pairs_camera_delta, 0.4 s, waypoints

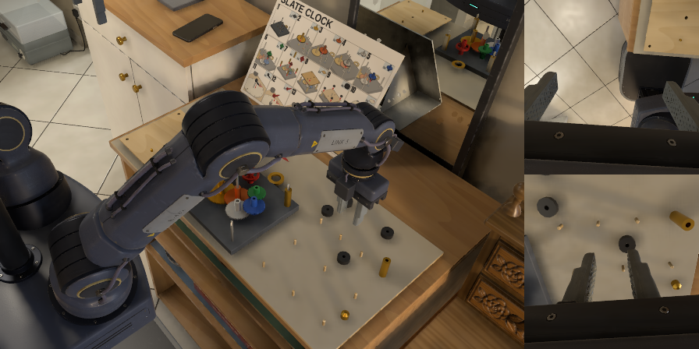R 177 77 1030, -1 70 71, 66 54 -52, 32. L -397 -381 1175, -1 70 71, 65 55 -53, 110. Base. Camera 914, 1 -70 -71

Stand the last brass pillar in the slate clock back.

R: position x=+62 y=+51 z=-31 rotation rx=-0.1 ry=+0.1 rz=+0.0 | L: position x=+0 y=+0 z=+0 | base forward=+0 left=+0 turn_left=+0.0
